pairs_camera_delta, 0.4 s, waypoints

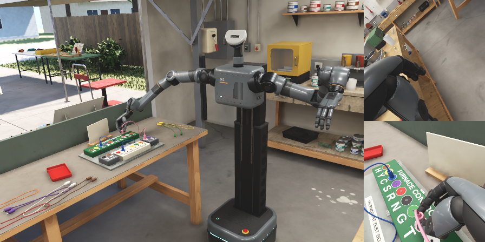R -420 68 2275, 20 91 -35, -96 26 10, 0, tips 14 36 123, 25 60 125, 6 45 63, -14 43 56. L 644 3 1452, 6 94 33, 67 -28 69, 96, tips 17 13 122, 29 -106 123, 6 -107 125, -18 -107 121. Base. Camera 879, -6 -94 -33

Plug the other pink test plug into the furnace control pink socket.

R: position x=+2 y=+6 z=+0 rotation rx=+0.6 ry=+0.0 rz=-0.2 grip=-1 thumb thumb_x=+2 thumb_y=+8 thumb_z=-2 index index_x=+0 index_y=-7 index_z=-2 middle middle_x=+0 middle_y=+0 middle_z=+0 ring ring_x=+0 ring_y=+0 ring_z=+0 | L: position x=+0 y=+0 z=+0 | base forward=+0 left=+0 turn_left=+0.0
